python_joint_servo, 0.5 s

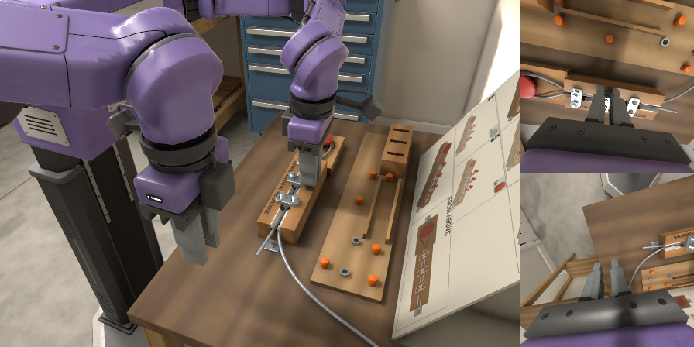R joints 159 54 25 122 -35 -88 68, 418 -277 143, 0 0 -100, 1 100 0, 18. L joints 87 19 92 96 -56 -111 -65, 459 -6 61, 0 0 -100, 4 -100 0, 14. Torso joints 710. Base. Camera 623 -520 472, -36 71 -60, 91 42 -5
right.servo_j([2.775, 0.947, 0.444, 2.123, -0.614, -1.529, 1.190])
right.gripper.move(0.018)
left.servo_j([1.527, 0.334, 1.603, 1.676, -0.979, -1.943, -1.129])
left.gripper.move(0.014)
torso.move(0.710)
base.move(0.000, 0.000, 0.000)

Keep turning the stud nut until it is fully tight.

right.servo_j([2.780, 0.945, 0.446, 2.121, -0.606, -1.536, 1.190])
left.servo_j([1.388, 0.296, 1.753, 1.674, -1.004, -2.126, -2.065])
left.gripper.move(0.000)
torso.move(0.707)
